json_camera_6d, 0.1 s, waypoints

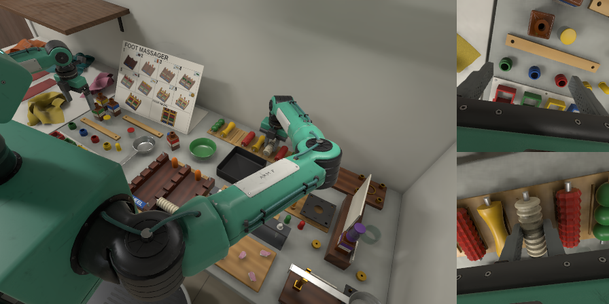R 176 -24 1060, -7 68 73, 85 42 -31, 30. L -602 -202 1036, -6 69 72, 92 32 -23, 110. Base. Camera 780, 6 -68 -73
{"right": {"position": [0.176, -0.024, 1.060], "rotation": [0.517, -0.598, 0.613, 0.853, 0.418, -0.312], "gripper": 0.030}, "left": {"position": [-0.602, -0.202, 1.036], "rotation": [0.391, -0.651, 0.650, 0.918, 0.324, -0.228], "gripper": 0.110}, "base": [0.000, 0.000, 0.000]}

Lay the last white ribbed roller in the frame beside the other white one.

{"right": {"position": [0.179, -0.052, 1.031], "rotation": [0.510, -0.603, 0.613, 0.857, 0.412, -0.308], "gripper": 0.001}, "left": {"position": [-0.602, -0.201, 1.035], "rotation": [0.392, -0.652, 0.649, 0.918, 0.325, -0.228], "gripper": 0.110}, "base": [0.000, 0.000, 0.000]}
